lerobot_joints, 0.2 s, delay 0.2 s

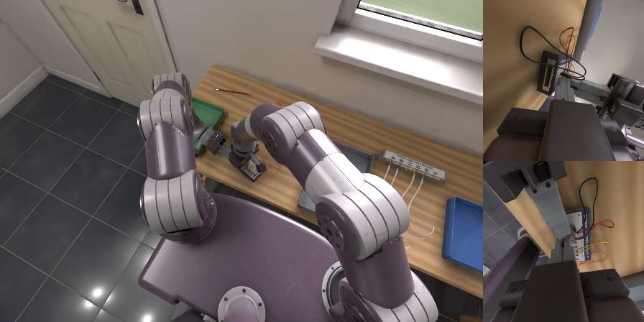R joints -53 52 31 67 0 29 -19, 331 174 54, 0 1 -100, 95 -31 0, 5. L joints 36 79 26 63 -137 -81 101, 344 207 43, -15 -94 -31, -2 -31 95, 0. Torso joints 790. Camera -5 26 844, 39 18 -90, 42 -91 0
{"right_j1.pos": -53.2, "right_j2.pos": 52.2, "right_j3.pos": 31.2, "right_j4.pos": 67.0, "right_j5.pos": 0.3, "right_j6.pos": 29.1, "right_j7.pos": -19.3, "right_grip.pos": 5, "left_j1.pos": 35.5, "left_j2.pos": 79.0, "left_j3.pos": 25.9, "left_j4.pos": 62.9, "left_j5.pos": -137.0, "left_j6.pos": -80.6, "left_j7.pos": 100.8, "left_grip.pos": 0, "t1.pos": 790.1}

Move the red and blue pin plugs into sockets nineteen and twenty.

{"right_j1.pos": -53.2, "right_j2.pos": 51.5, "right_j3.pos": 31.5, "right_j4.pos": 67.6, "right_j5.pos": 0.3, "right_j6.pos": 28.7, "right_j7.pos": -19.2, "right_grip.pos": 17, "left_j1.pos": 35.7, "left_j2.pos": 76.3, "left_j3.pos": 26.2, "left_j4.pos": 64.8, "left_j5.pos": -137.8, "left_j6.pos": -79.4, "left_j7.pos": 102.0, "left_grip.pos": 0, "t1.pos": 789.4}
